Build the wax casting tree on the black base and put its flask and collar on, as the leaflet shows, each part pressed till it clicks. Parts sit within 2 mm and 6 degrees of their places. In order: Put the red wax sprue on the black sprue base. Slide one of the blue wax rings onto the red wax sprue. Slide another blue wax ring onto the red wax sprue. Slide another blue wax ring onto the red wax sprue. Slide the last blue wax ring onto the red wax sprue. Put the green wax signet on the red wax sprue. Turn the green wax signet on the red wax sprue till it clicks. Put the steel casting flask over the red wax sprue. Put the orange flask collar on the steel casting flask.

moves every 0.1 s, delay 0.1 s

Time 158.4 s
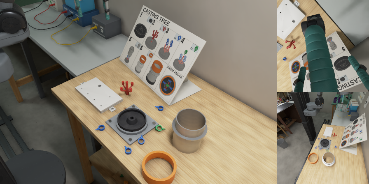C541 R456607495508600500436505576128e397529470

hold
R503502495501500497500
R509506488503500492500
R514513480504500489500
R517520474504501488460
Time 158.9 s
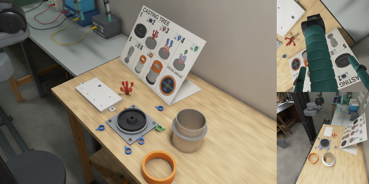C541 R458608493513599502436507576128e394528468

R520527470504501488460
R522532466504501489460
R522535463503501493460
R522537462501501498460
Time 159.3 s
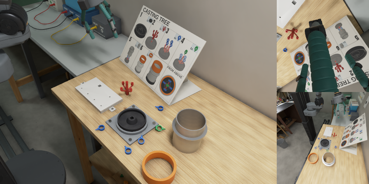C541 R467621479531595508439513578109e392527462

R522539463499501504460
R522540463498501509460
R520540464497500513460
R518540465496500516460
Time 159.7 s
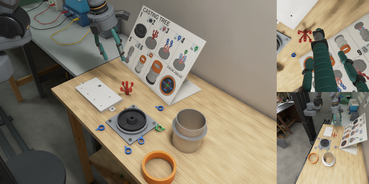C541 R477638463522597506439509578073e410531456

R515536471496501515460
R511530479496501513500
R506519488498500508500
R502509495499500502500
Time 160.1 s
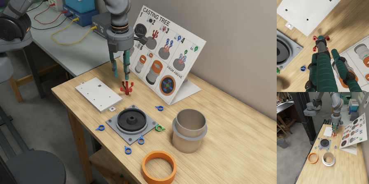C541 R483653452500600500438500579037e433544451

hold
hold
hold
hold
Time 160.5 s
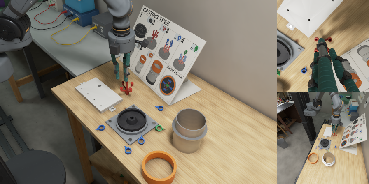C541 R483654451500600500438500578029e435546450

R501501500
R505505500500501500500
R509509501
R509512501
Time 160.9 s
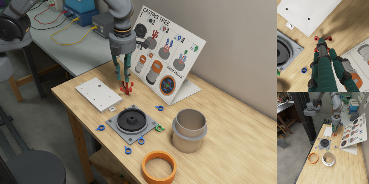C541 R484655451500600500439500579029e436547450

R506512500
R503511500
R501511500500501500500
R501510500
